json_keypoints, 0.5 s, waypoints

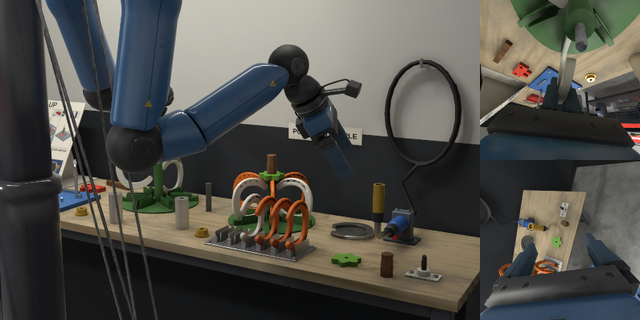R 419 -301 270, 55 -14 -83, -68 -66 -34, 94. L 409 545 128, -37 32 -87, -65 -76 0, 13. Base. Camera -567 -1189 544, 62 76 -21, 77 -63 -1
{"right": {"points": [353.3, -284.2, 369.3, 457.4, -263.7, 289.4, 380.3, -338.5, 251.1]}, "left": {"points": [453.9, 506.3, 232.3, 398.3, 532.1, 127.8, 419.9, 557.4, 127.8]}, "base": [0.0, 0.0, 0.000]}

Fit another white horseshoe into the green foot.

{"right": {"points": [353.1, -284.4, 369.3, 457.2, -263.9, 289.4, 380.2, -338.7, 251.1]}, "left": {"points": [457.1, 502.2, 200.8, 405.1, 532.1, 96.4, 418.2, 547.5, 96.2]}}
